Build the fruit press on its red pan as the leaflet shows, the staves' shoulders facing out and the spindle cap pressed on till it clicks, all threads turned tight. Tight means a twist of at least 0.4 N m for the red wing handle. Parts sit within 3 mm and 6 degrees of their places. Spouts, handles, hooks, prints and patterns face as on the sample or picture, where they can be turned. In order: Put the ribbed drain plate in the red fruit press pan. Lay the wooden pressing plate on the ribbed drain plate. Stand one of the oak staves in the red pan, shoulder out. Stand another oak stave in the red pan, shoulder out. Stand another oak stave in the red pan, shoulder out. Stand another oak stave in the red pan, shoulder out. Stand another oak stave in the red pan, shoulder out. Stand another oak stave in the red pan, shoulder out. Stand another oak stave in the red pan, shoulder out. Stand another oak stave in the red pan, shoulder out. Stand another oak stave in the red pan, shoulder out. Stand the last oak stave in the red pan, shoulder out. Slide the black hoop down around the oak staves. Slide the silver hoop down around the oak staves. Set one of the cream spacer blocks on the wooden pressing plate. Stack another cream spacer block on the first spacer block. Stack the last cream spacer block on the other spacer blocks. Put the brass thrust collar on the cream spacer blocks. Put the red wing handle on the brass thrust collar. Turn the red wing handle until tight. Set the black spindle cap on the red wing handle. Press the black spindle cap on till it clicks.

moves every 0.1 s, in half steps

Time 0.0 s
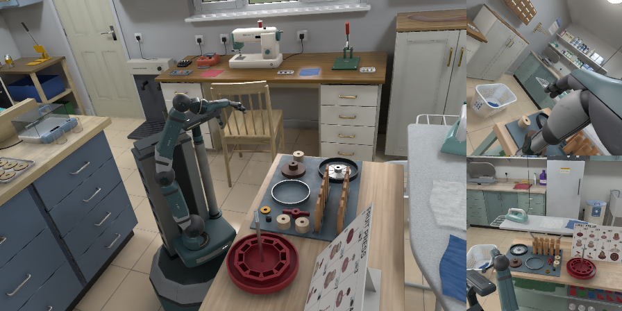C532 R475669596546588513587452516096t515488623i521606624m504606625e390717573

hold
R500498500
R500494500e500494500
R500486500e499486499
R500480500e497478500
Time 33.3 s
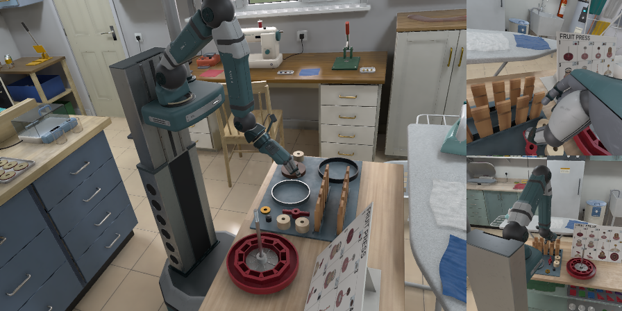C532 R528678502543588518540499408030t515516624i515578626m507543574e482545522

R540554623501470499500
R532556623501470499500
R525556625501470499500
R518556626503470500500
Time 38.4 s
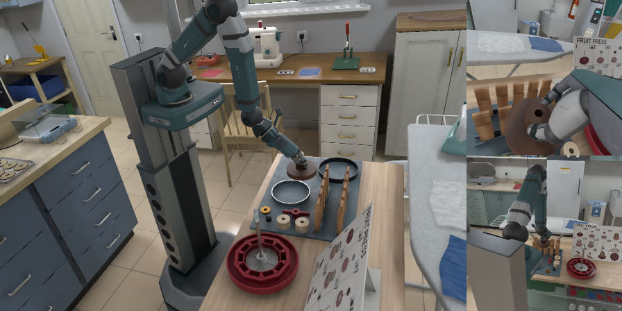C532 R534676507542588521545500411021t515522624i515570625m507545563e484544528

R457452385500528500500
R453452387499526501500
R447452389499526501500
R440454394500526500500
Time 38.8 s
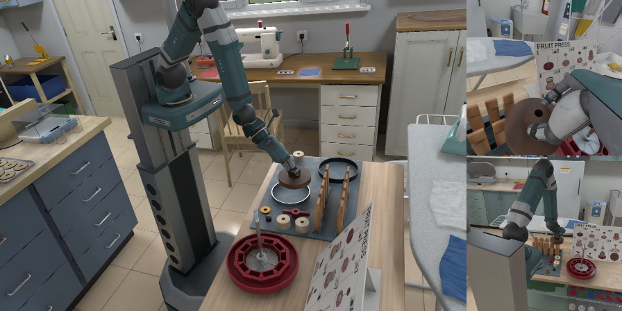C532 R524664481546588512524500403021t515522624i515570625m507545563e471536522

R434454396500528500500
R430454398500526500500
R424458401497526500500
R417462405497526500500
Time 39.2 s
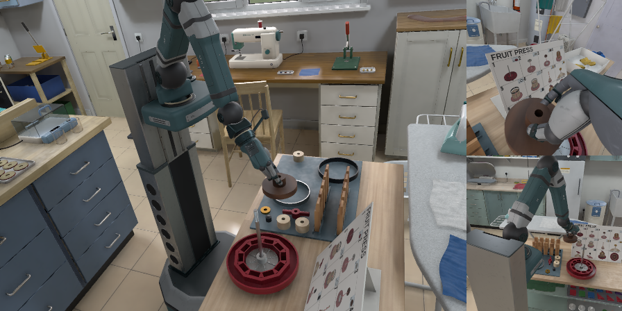C532 R511656462547588503506500400021t515522624i515570625m507545563e459531519

R416472412500526500500
R414486419500524500500
R428502436499520501500
R449514457499512501500
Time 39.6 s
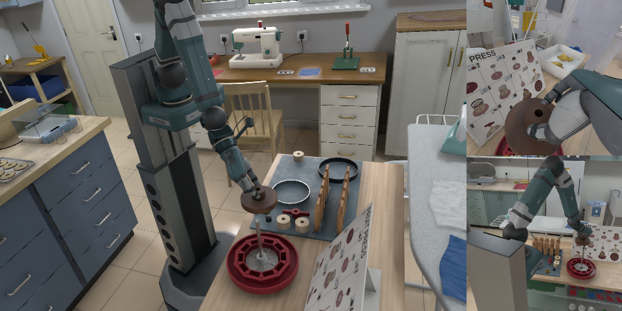C532 R495652445547588495489500401021t515522624i515570625m507545563e451531515

R472516477499506501500
R487508490
R494502497500502500500t503516496i501485496
hold
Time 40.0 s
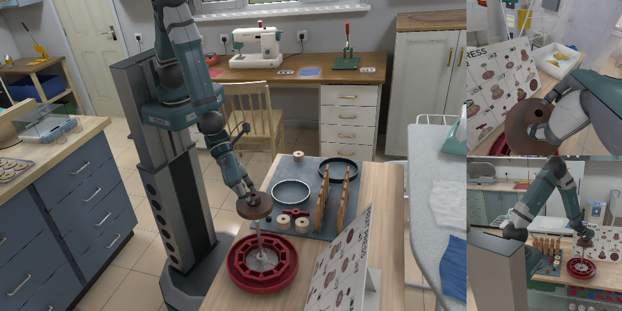C532 R491655442547588494486500401021t515522624i515570625m507545563e450532512

hold
R499506501497500500500
R499514504496500499500
R500520503
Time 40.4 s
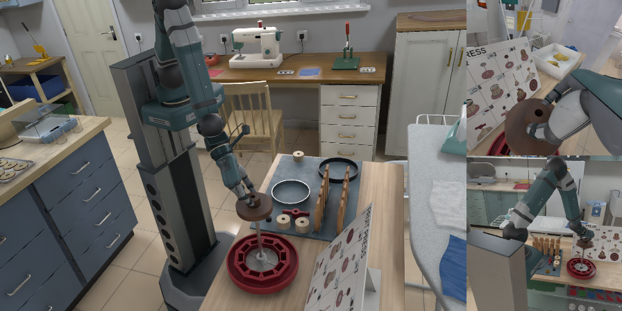C532 R491657442547588492486499401021t516522624i514570625m507545563e451533511

R500522500
R500538500
R500564500t500515497
R501584499
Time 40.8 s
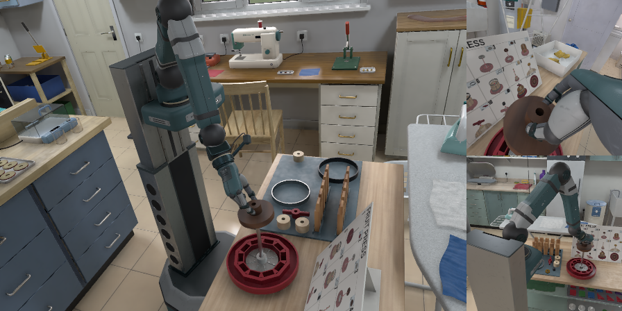C532 R491664442547588492486498401020t517522624i514570625m507545563e453539506

R501586501
R499586504
R499588501
R499590501
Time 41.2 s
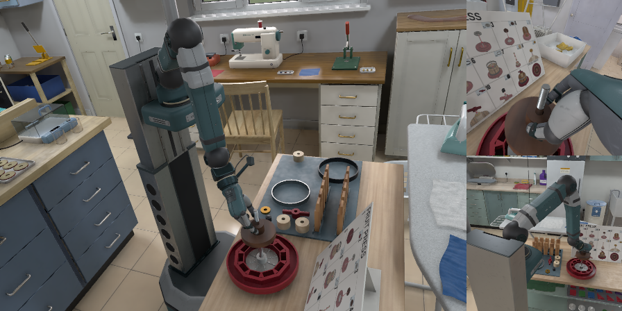C532 R491685442547588492486499401020t517523624i514570625m507545563e458554495

R499586501
R499580501
R499572501t499514497i503484496
R497554503
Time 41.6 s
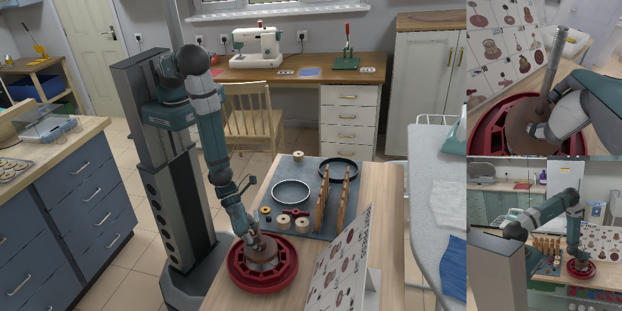C532 R491702442547588492486499401020t516523624i515570625m507545563e461569488

R497532503
R497514503
hold
R499498501
hold
R499498501t500510498i501488497
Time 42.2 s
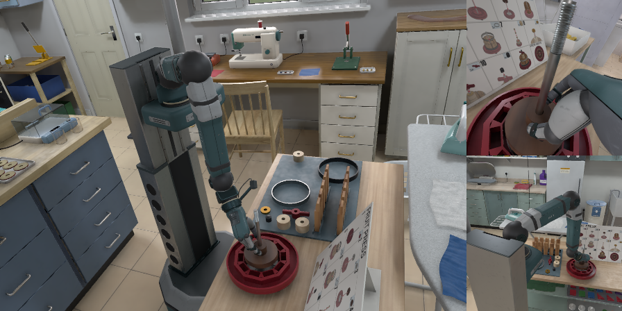C532 R491705442548588492486499401020t516523624i515571625m507545563e462574487

Rt500503499i500496499
Rt500499500i500501500
Rt500497500i500503500
Rt500496500i501504500
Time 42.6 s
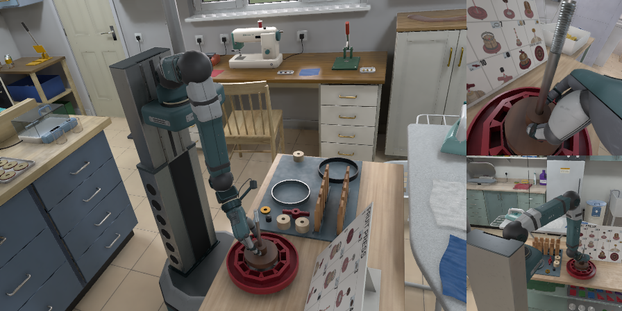C532 R491705442547588492486499401023t516521624i515573625m507545563e462574487

Ri500503500
Rm500499503
Rm500499506
Rm500500507
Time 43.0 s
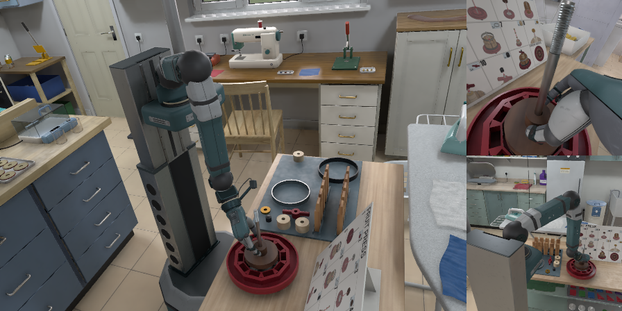C532 R491705442547588492486499401027t516518624i515576625m507544565e462574487

Rt499499501m500500506
Rm499500505
Ri500501500m499499504
hold
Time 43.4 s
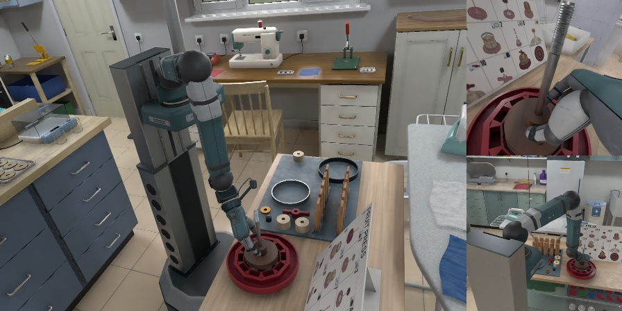C532 R491705442547588492486499401028t515517625i515576625m506544573e462574487

R500496500
R497480500
R494462500500502500500
R482452504500504500500
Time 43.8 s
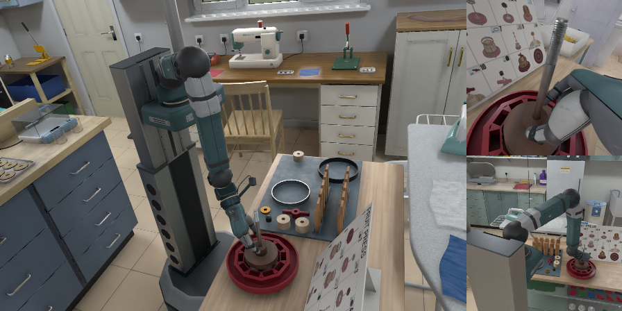C532 R490701442547588492486499401028t515517625i515577625m506543574e461570488

R472450506500506500500
R469450505501506499500
R475448506503506500500
R490434507506506497500
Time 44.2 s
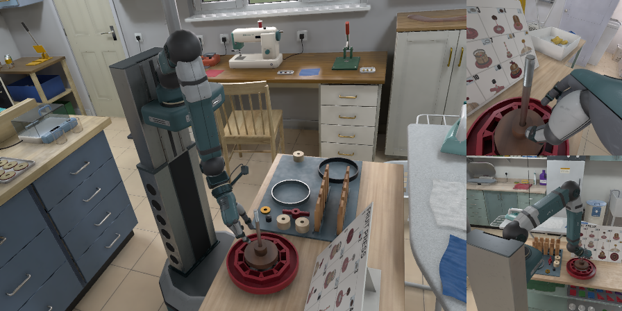C532 R484690443547588490481499402028t515517625i515577625m506543574e456559491

R504416507510506496500
R514400509513506496500
R516390510516508496500
R517400511517508494500
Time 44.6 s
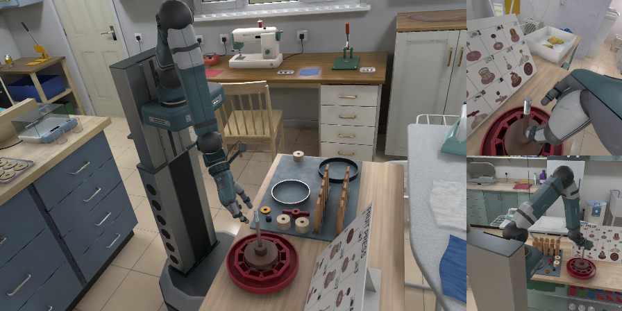C532 R486669445550586495476509403028t515517625i515577625m506543574e452540504

R518422513518510496500
R528454520530516493500
R539478528540524492500
R541492533541526493500
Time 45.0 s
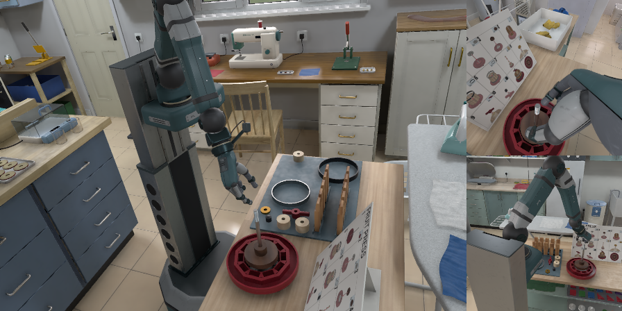C532 R491658449554584505468526409028t515517625i515577625m506543574e451531514

R535498533538526496500
R528500531534524500500
R524502527527520502500
R514504517516512501500
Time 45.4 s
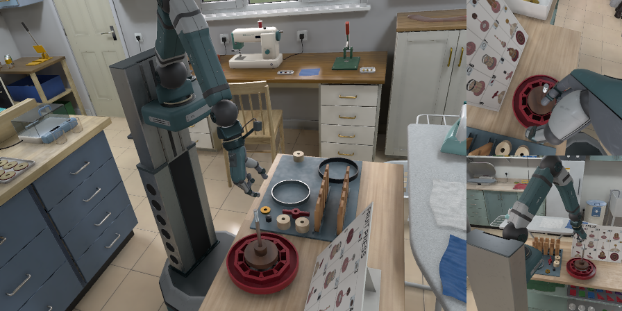C532 R498657457558580517451550429028t515517625i515577625m506543574e454531516

R506502506
hold
R500500500500500500500
hold
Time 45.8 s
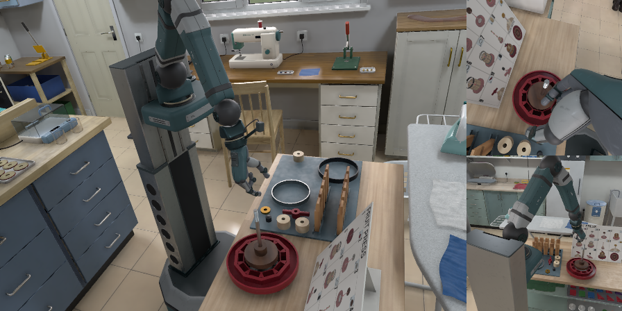C532 R499658458558580518450552431028t515517625i515577625m506543574e454531517

Rt516507500i500508500m500500506
Rt541526493i501531496m499510531
Rt552548477i506551484m498553551
Rt536563461i508554473m498597529
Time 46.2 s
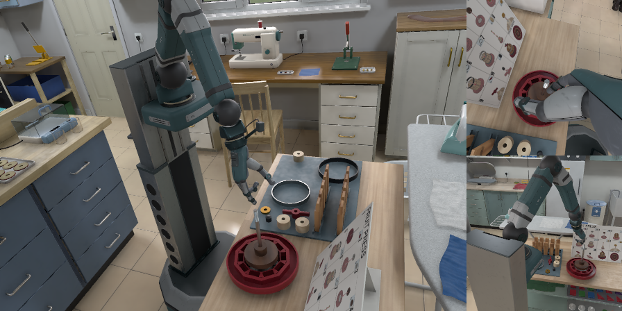C532 R499658458558580518450552431029t564550613i518617617m504571621e454531517

Rt501564454i508531481m500598495
Rt485544468i506513489
Rt490519485i504506494m501517488
Rt496505496i502497502m500497502
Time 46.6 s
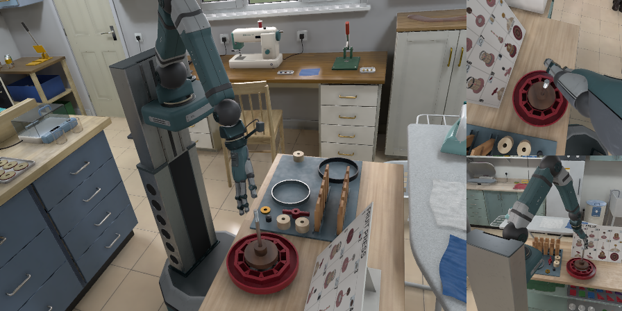C532 R499658458558580518450552431028t559602574i525639601m504651605e454531516

Rt501498502i499474512m500477513
Rt501496504i497451510m500455512
Rt502496505i498452501m500446501
Rt505495504i499468492m500459492
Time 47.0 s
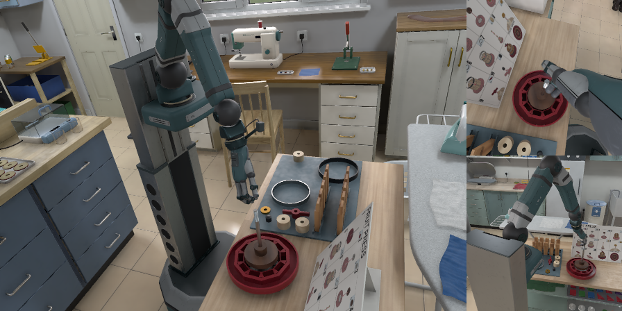C532 R499658458558580518450552431000t561599578i523589609m505596617e454531516

Rm500480492
hold
hold
R511502517506504500500i499487493m500485492
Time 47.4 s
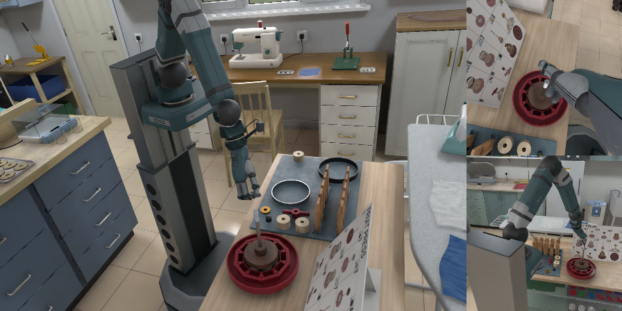C532 R499658458558580518450552431000t564596580i523581605m505585611e454531516

R524504535510508499500
R535508558514512500500i499487492m500486492
R545510577518514502500i500497498m500497498
R545510585520516503500i500497498m500497497
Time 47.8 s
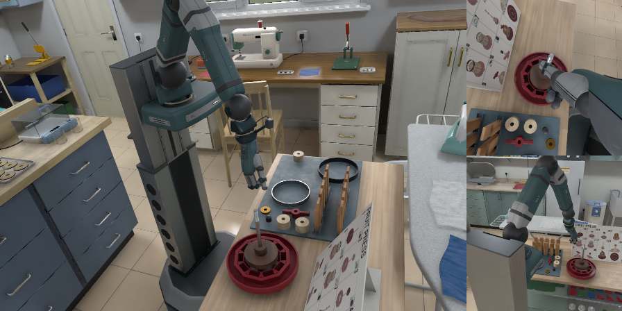C532 R507659472559578521443559443000t565596580i522566597m505569602e458530520

R539508582518518504500t499500500i500497497m500496497
R529506567514514506500i500496497m500496496
R518504547510508504500i500499499m500499500
R510502524504504501500t501500500
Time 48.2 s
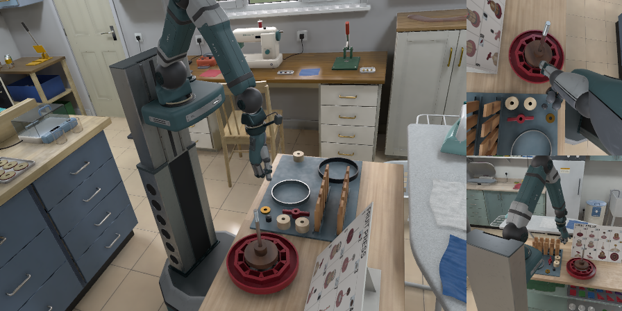C532 R512661484559577523437562454000t564596580i522563594m505566600e463530525

Ri500501501
hold
R500500500
Rt519481504
Rt516479509
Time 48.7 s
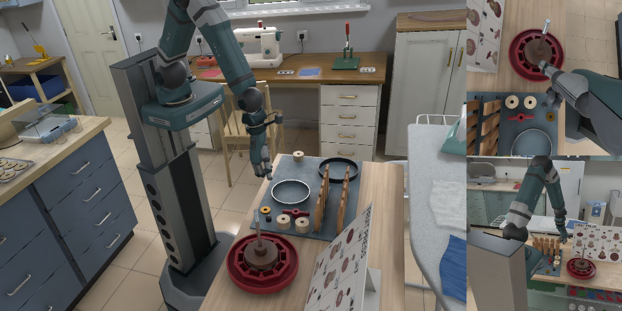C532 R512661485559577523437562454000t565596580i522564595m505566600e463530525

Rt516477509
Rt515473507
Rt512472506
Rt508473507
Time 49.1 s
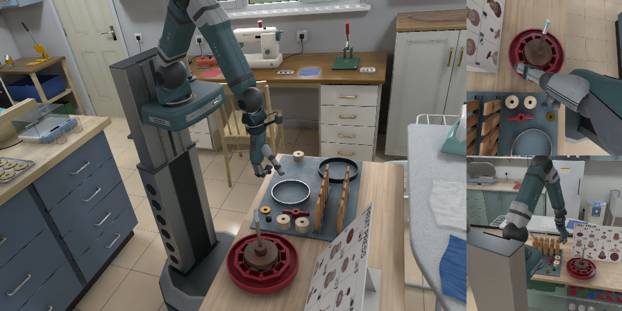C532 R512661485559577523437562454000t590560592i522564595m505566600e463530525

Rt504472507
Rt503471504
Rt497472506
Rt494473506
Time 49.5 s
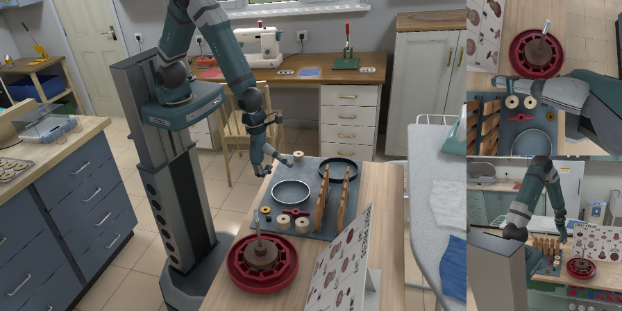C532 R512661485559577523437562454024t593526599i522564595m505566600e463530525

Rt495475502
Rt494474500
Rt490479503
R503502500501502501500t489486504
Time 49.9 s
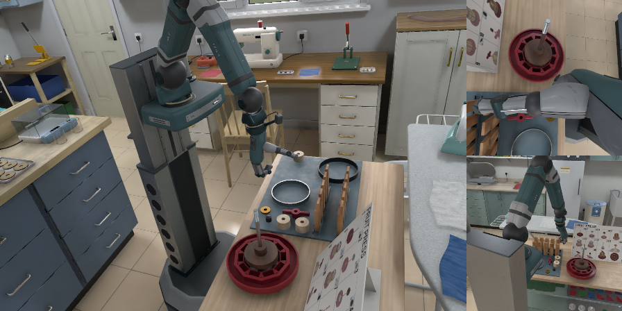C532 R512661485559577523437562454051t586499603i522564595m505566600e463530525

R514512494503510500500t486493507
R533526487506522500500t484496508
R554544480508536500500t481497509
R571558478510548501500t479498508
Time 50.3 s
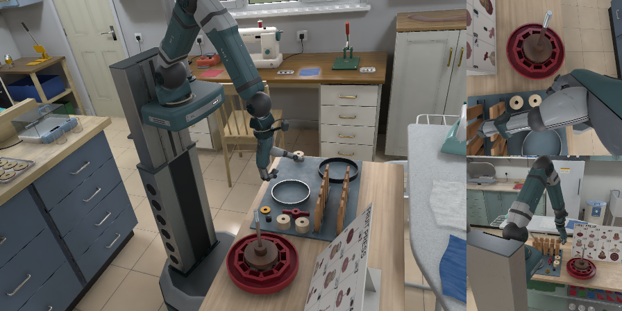C532 R519666482562577516430563467063t565487613i522564595m505566600e469535522

R582568478510556501500t479499507
R586572479508558503500t480499505
R584568485507556504500t477500504
R575562490507552504500t477501503
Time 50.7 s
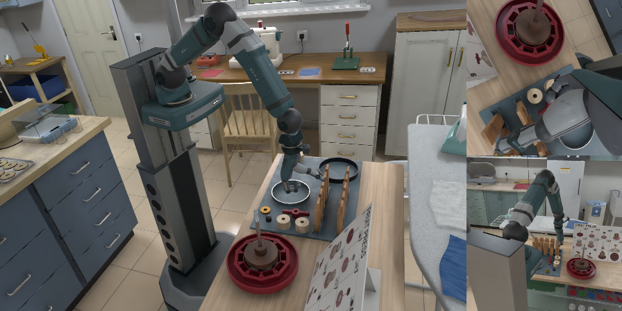C532 R537681477562578496422562503064t538486621i522564595m505566600e484553517

R558548493504542504500t477502502
R538532496501528501500
R518514499500514500500
R506504500t498500500
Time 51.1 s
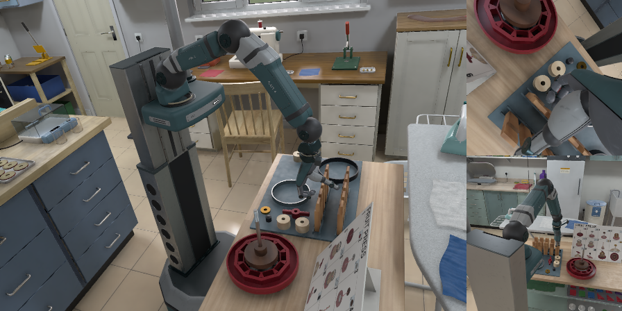C532 R546689476558580484423560522062t516488623i522564595m505566600e491563516

hold
hold
Rt499515502
Rt498526503
Rt498537503
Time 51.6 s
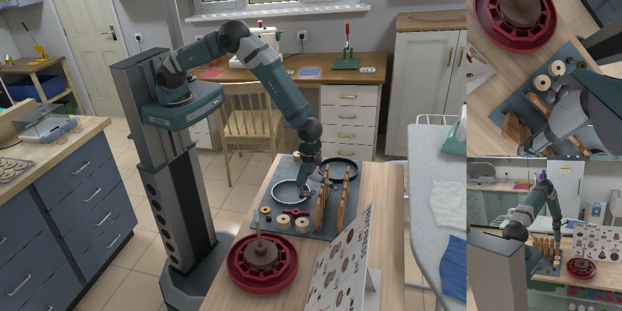C532 R546689476558580484423560522050t514500625i522564595m505566600e491563516

Rt499526502
Rt501518500
Rt501510499
Rt502509498
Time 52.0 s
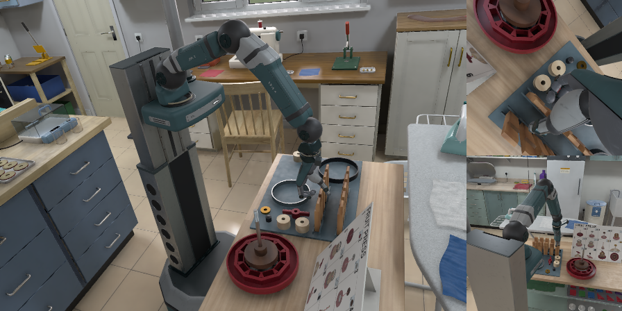C532 R546689476558580484423560522021t514529627i522564595m505566600e491563516

Rt501508498
hold
hold
R499514501
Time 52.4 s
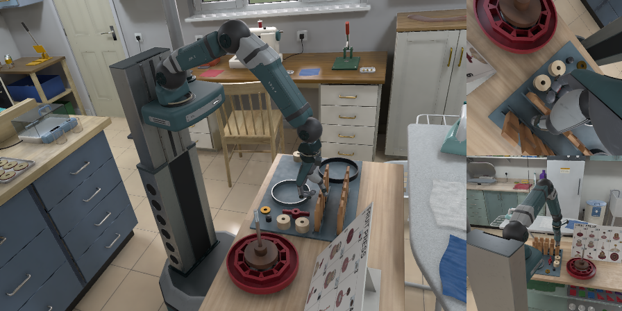C532 R546689476558580484423560522014t515536625i522564595m505566600e491563516

R500532503
R500544503
R499546501
R503538500
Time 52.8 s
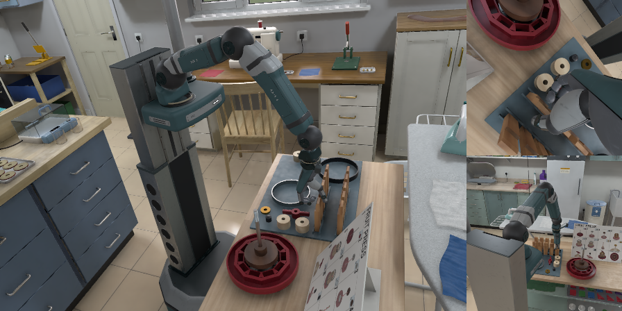C532 R546697476558580484423560522014t515536625i522564595m505566600e493569515

R506526497
R504514499
hold
hold
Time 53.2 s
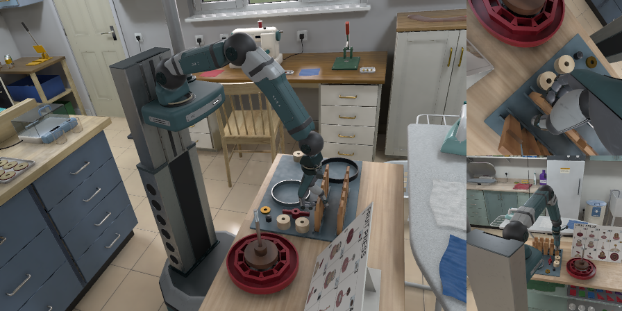C532 R547701476558580484423560522014t515536625i522564595m505566600e494573514

hold
Rt503516494
hold
Rt503516494
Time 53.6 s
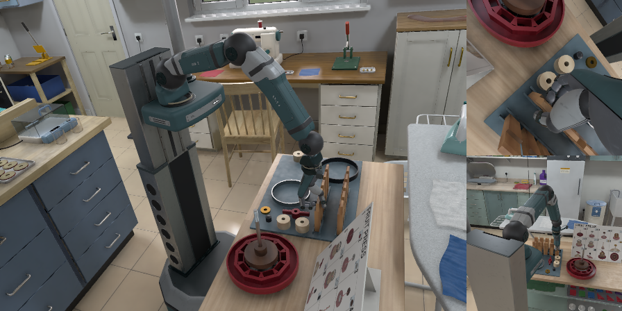C532 R547700476558580484423560522003t517548621i522564595m505566600e494572514

Rt503515492
Rt503515492
Rt503514492
hold
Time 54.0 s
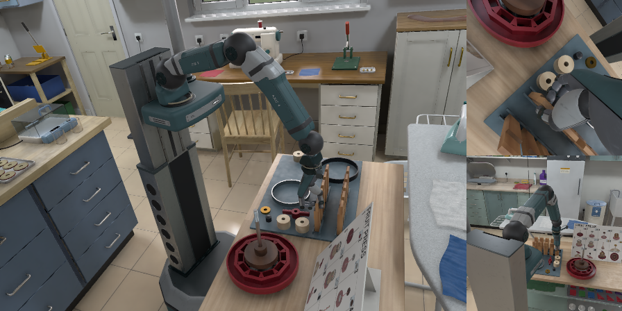C532 R547700476558580484423560522000t518553618i522565594m505568600e494572514

Rt501512493m500498500
hold
hold
R500492500
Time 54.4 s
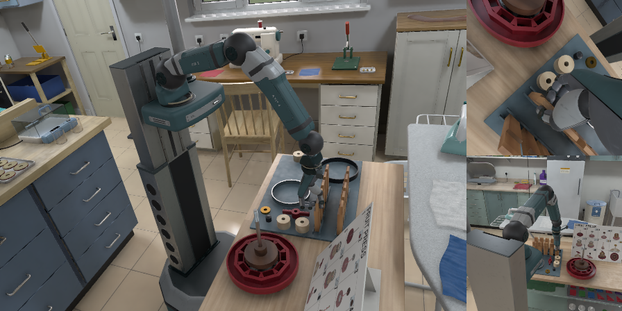C532 R547700476558580484423560522000t518553618i522565594m504568600e494572514

R500482500500498500500
R500472500500496500500
R499466499500490500500
R496462499500460500500
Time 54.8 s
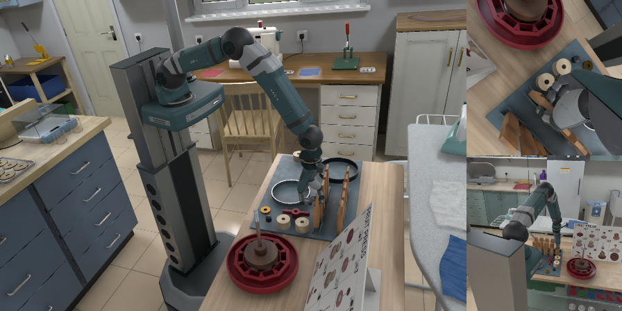C532 R547694476559580488422560516000t518553618i522565594m504568600e493568515

R492464500500428500500
R484470501500406500500
R479476504501394501500
R475482506500390500500
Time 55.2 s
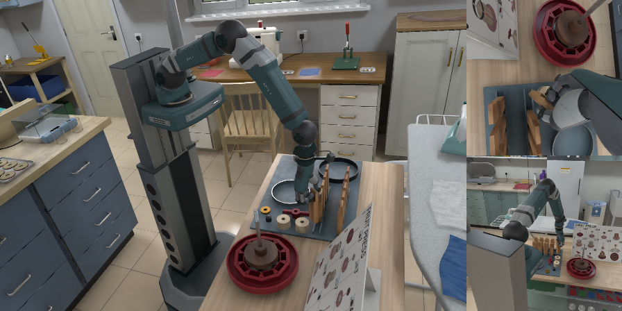C532 R544689478555580524427560468000t518553618i522565594m504568600e489562514

R469486505500390500500
R463490505500390500500
R459494504500390500500
R453496501500390500500
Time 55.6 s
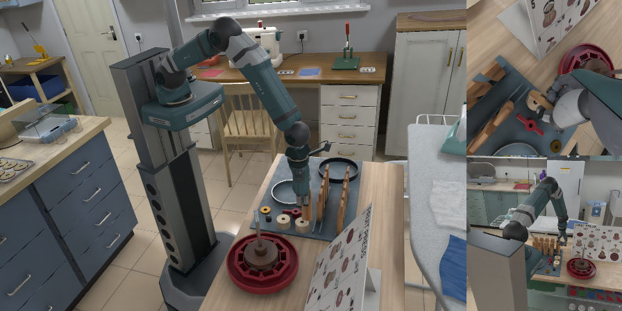C532 R533686480515580558481560423000t518553618i522565594m504568600e485560511

R449496497500388500500
R446496494500390500500
R445496490500390500500
R445494484500390500500
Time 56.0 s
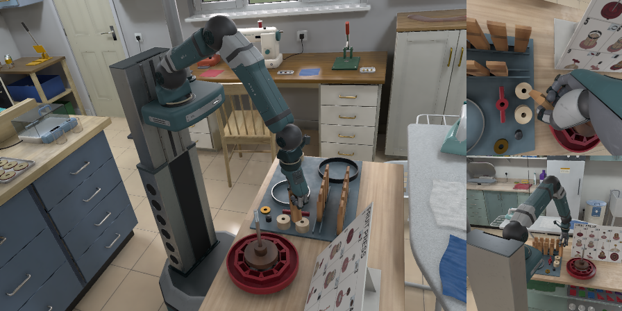C532 R520685478468580551543560433000t518553618i522565594m504568600e482558509

R444496480500390500500
R444496474500388500500
R448496470501388501500
R451494467501390501500
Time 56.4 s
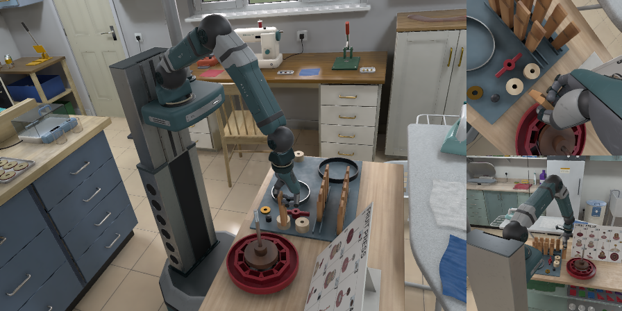C532 R507685471441580511578560486000t518553618i522565594m504568600e478556507

R454496464500390500500
R459496462500388500500
R465496459500390500500
R471496462500392500500
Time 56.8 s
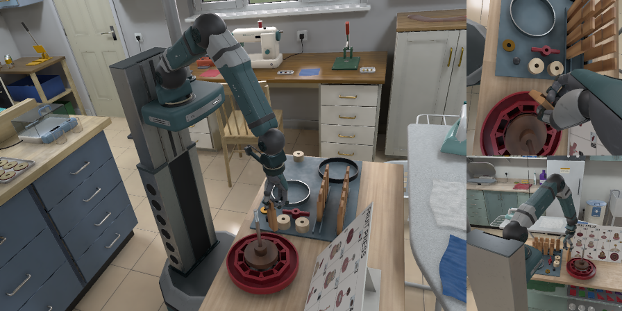C532 R499684461452580464564560548000t518553618i522565594m504568600e475555505

R476496465500396500500
R483494472500414500500
R490496479500438500500
R496498490500468500500
